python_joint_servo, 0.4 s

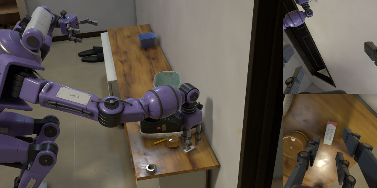R joints 110 51 -51 50 -110 88 -5, 841 -235 471, 0 1 -100, 43 -90 -1, 40. L joints 6 45 76 137 129 -55 138, 464 324 834, 75 -66 -7, 66 73 14, 128. Torso joints 60. Camera 511 -1482 1485, 9 86 -51, 99 -15 -7
right.servo_j([1.916, 0.887, -0.897, 0.864, -1.915, 1.540, -0.092])
right.gripper.move(0.040)
left.servo_j([0.103, 0.794, 1.332, 2.396, 2.243, -0.961, 2.402])
left.gripper.move(0.128)
torso.move(0.060)

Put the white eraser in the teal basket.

right.servo_j([1.902, 0.841, -0.911, 0.792, -1.933, 1.479, -0.105])
left.servo_j([0.104, 0.793, 1.332, 2.396, 2.245, -0.961, 2.401])
